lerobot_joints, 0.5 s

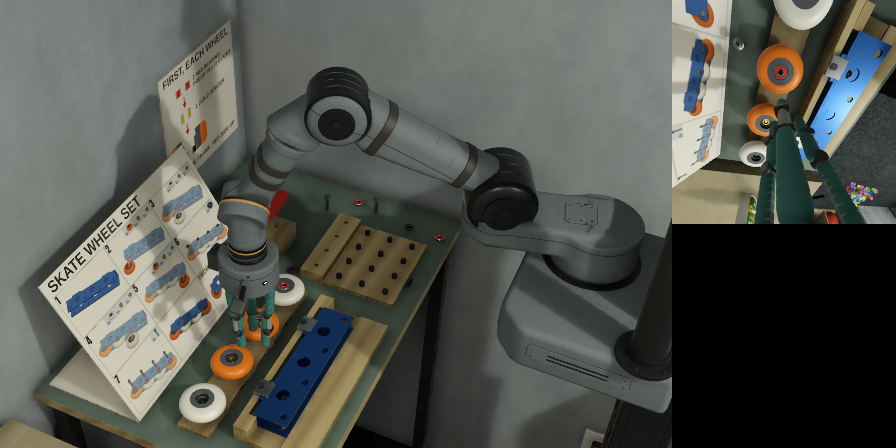R joints -14 -10 52 99 -9 33 45, 569 200 84, 0 0 -100, -49 -87 0, 32. Torso joints 913. Base. Camera -27 1135 1304, 32 -68 -66, -90 -43 1
{"j1.pos": -14.2, "j2.pos": -10.2, "j3.pos": 52.4, "j4.pos": 99.2, "j5.pos": -8.5, "j6.pos": 32.7, "j7.pos": 45.4, "grip.pos": 25, "t1.pos": 913.2, "forward.pos": 0.0, "left.pos": 0.0, "turn_left.pos": 0.0}

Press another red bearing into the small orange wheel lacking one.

{"j1.pos": -4.6, "j2.pos": -8.9, "j3.pos": 46.7, "j4.pos": 120.5, "j5.pos": -4.0, "j6.pos": 15.0, "j7.pos": 39.1, "grip.pos": 25, "t1.pos": 913.1, "forward.pos": 0.0, "left.pos": 0.0, "turn_left.pos": 0.0}
